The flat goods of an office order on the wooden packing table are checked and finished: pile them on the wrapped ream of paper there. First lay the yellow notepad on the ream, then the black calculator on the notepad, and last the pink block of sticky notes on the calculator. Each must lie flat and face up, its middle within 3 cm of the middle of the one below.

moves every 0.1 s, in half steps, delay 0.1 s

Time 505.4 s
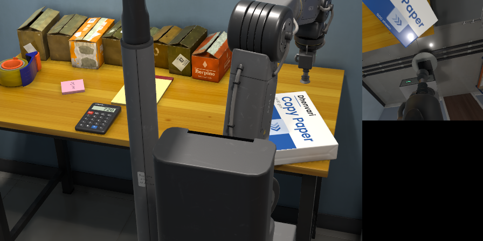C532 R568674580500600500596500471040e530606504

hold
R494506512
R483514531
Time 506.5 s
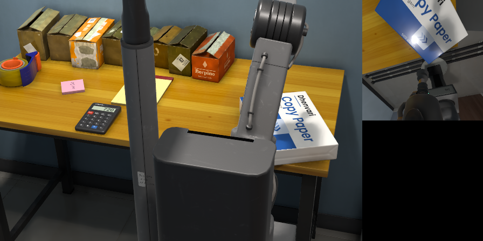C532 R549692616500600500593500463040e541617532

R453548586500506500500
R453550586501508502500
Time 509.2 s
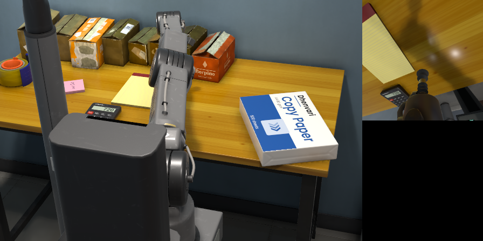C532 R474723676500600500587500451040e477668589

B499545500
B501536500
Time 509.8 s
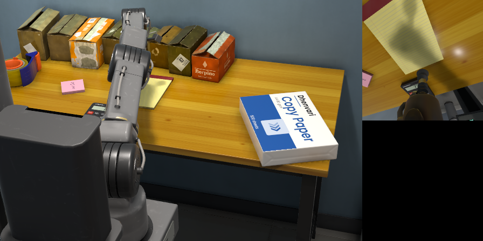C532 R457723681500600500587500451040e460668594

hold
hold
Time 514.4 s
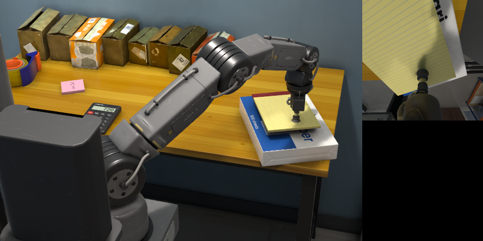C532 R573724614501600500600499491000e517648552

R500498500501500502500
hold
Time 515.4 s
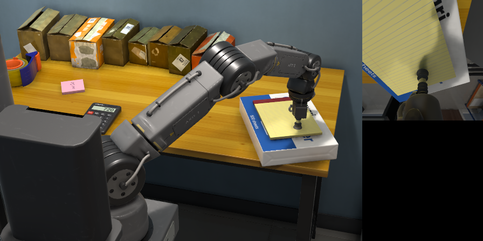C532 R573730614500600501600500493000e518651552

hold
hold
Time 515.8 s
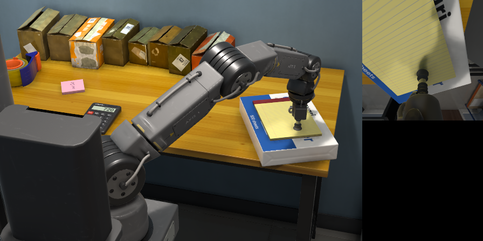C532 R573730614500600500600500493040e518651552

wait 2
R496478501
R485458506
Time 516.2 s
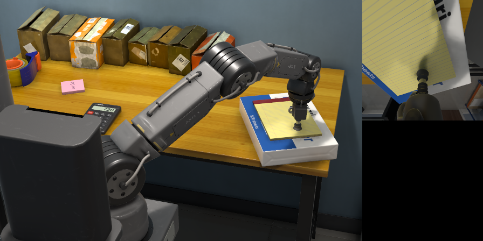C532 R573730614500600500600500493040e518650552

R453458516
R422468527500502500500
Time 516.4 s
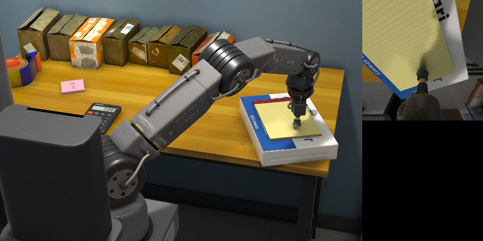C532 R570725615500600501600500492040e515645552

R403480533
R399490533500504500500
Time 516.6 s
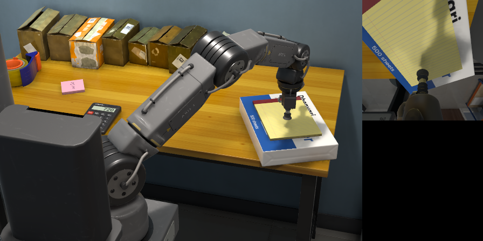C532 R557721619500600501600500492040e510640553

R399496533500508500500
R397496535501508502500e464472511
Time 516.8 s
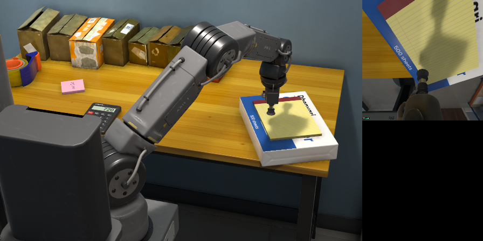C532 R549721622501600501599499490040e505635554

R397498535501508502500e465476509
R399500533500510500500
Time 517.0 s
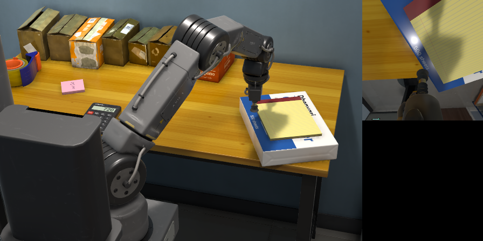C532 R538720626500600501599500487040e501633555

R397500535500510500500
R397500535503510501500
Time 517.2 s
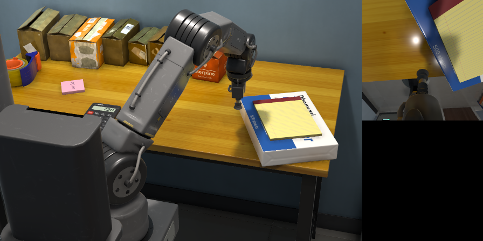C532 R526721630501600501598500483040e496631558

R399500533503510501500
R399500533503510501500
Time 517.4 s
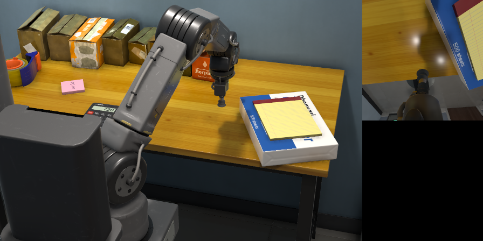C532 R512721635501600503598500478040e491629560

R397500535502512499500
R397500535500512500500
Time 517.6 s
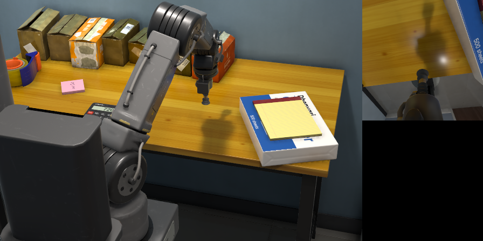C532 R501721639501600503596499473040e486628562

R397500535501510502500
R399500533503510501500
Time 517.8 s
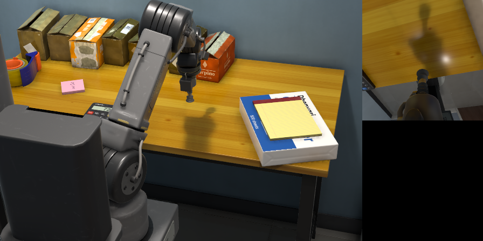C532 R489721643501600503595500470040e481628565

R396500533502510499500e461506525
R397500535502510499500
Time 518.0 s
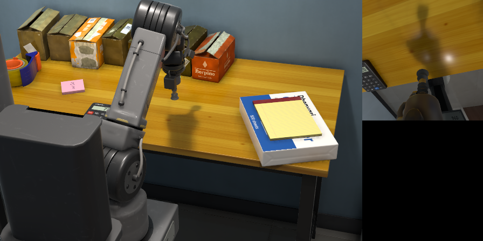C532 R481721645502600504594500467040e477629568

R399500533503510501500
R399500533503510501500
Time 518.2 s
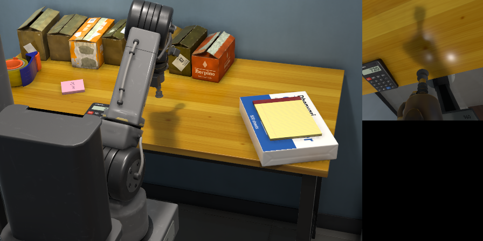C532 R469721649502600504593500463040e472630571

R397500535502510499500
R397500535502510499500
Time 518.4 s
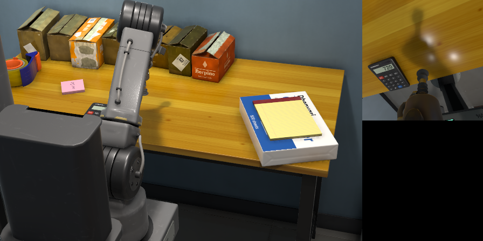C532 R455721654503600505591500458040e466632574

R397500535502510499500
R401502532503508501500
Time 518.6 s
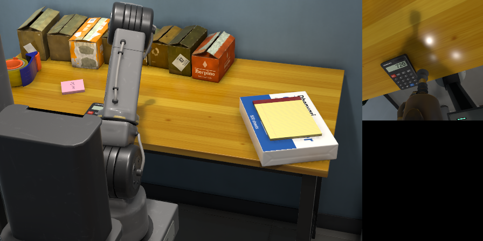C532 R446720657503600505590499456040e460635578

R416516526501506502500
R437530522500504500500
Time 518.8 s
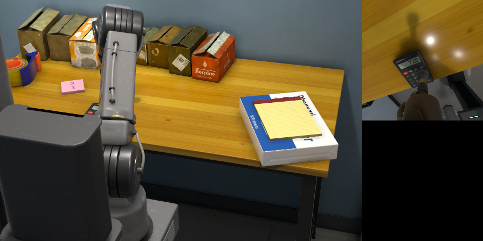C532 R435721661503600506588500453040e455639581

R463536513
R483532504
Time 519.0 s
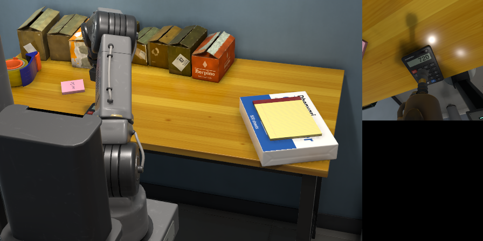C532 R430725663504600505588499452040e452643583

R498518501501502502500
R500506500
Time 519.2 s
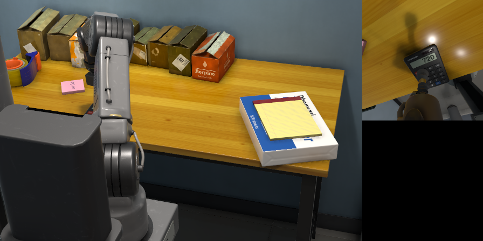C532 R429728663504600506588500452040e452644584

hold
hold
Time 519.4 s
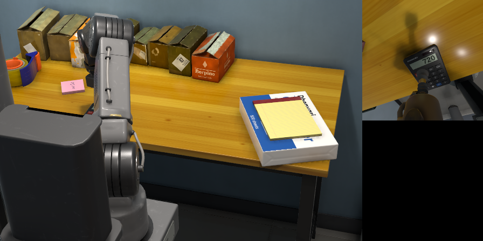C532 R429728663503600506587500451040e452644584

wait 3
R502500499
hold
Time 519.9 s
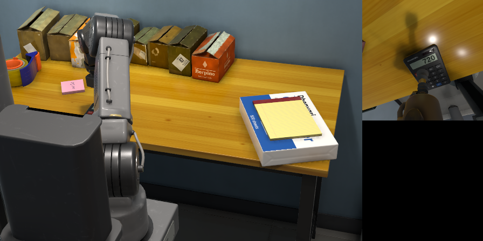C532 R429728663503600506587500451040e452644584

hold
hold
R500518500
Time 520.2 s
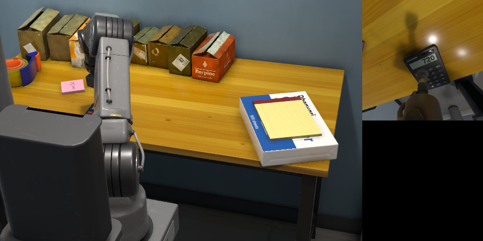C532 R429728663503600506587500451040e452644584

R500534500502500499500
R500540500
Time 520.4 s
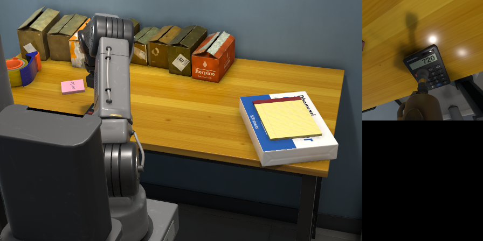C532 R429732663503600506587500451040e452645585

R500538500
R500532500
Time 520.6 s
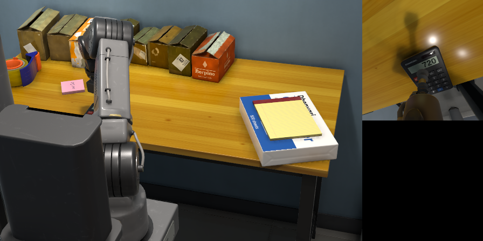C532 R429735663504600506587500451040e451647586

R500522500500500500460
R500516500
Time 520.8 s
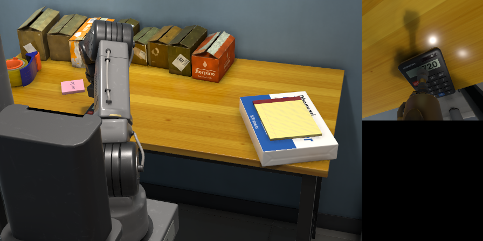C532 R429739663504600506587500451040e451648587

R500510500e508508504
R500506500e507504503
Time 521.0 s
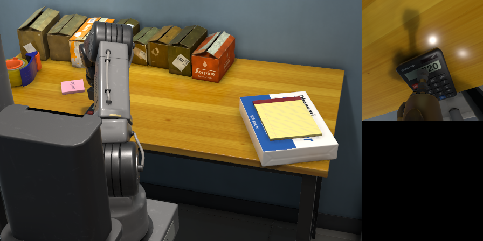C532 R429740663504600506587500451000e452649587

hold
R500500500
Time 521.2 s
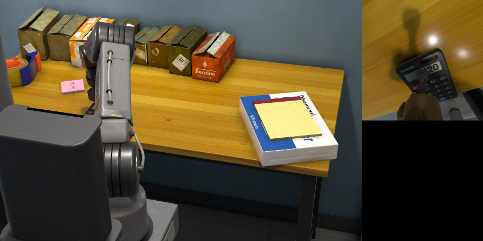C532 R429741663504600506587500451000e452649587

hold
hold
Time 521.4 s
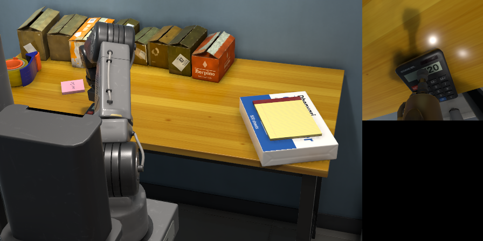C532 R429741663503600506587500451000e452649587

hold
R500476500
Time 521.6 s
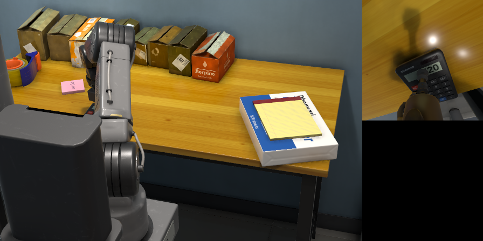C532 R429741663503600506587500451000e452649587

R504450499
R521428495
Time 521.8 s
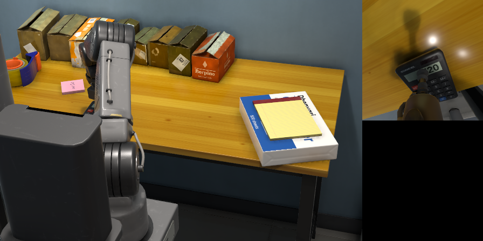C532 R430733663504600507587500451000e452646586

R541420493500498500500
R568432489500496500500
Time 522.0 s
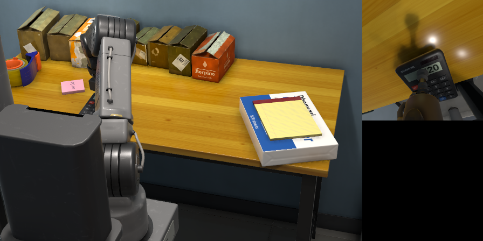C532 R434726662504600507588500452000e455641582

R590454486497496499500
R602474485497494499500
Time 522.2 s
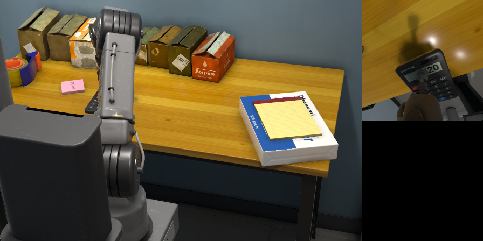C532 R446720660504600507589500454000e460637579

R606486485500492500500
R607494482500490500500
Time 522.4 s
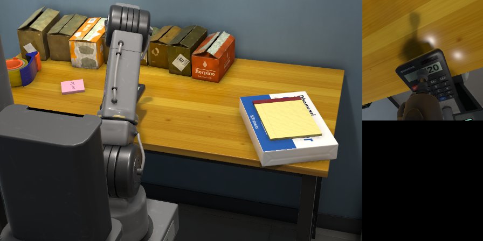C532 R458719658503600507590500457000e465634576

R607498482500488500500
R608498484500488500500e555498481
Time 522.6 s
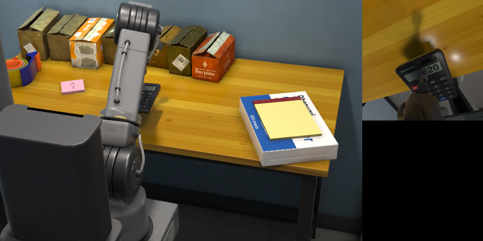C532 R470719656503600507592500462000e471633574

R608498484499490498500e556502483
R607500482499490498500e552502484
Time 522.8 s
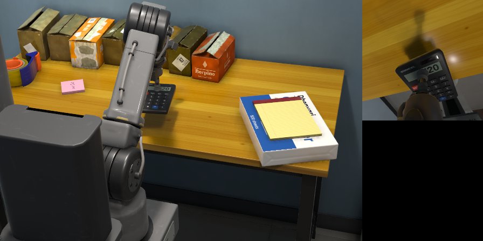C532 R480719655503600507593500464000e477633572

R605500483500488500500
R606500485500488500500
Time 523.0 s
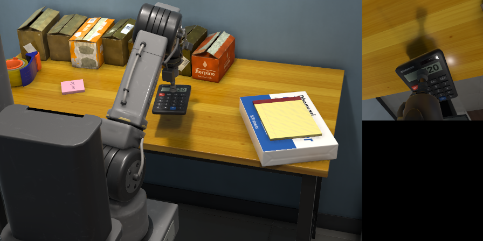C532 R491719653503600507595500469000e483633570

R608500484500490500500
R607500482500490500500
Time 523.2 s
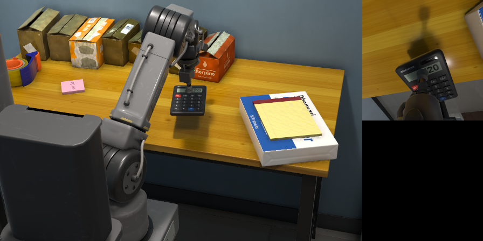C532 R503719651502600507596500473000e488635568

R607498482500488500500
R606498485500488500500
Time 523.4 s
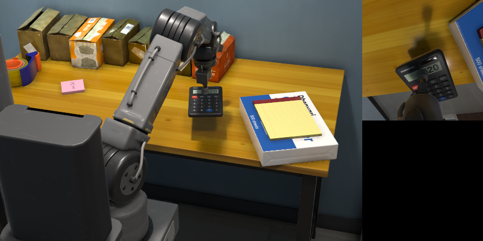C532 R515719649502600508597500477000e493637567

R608500484499490498500
R607500482499490498500
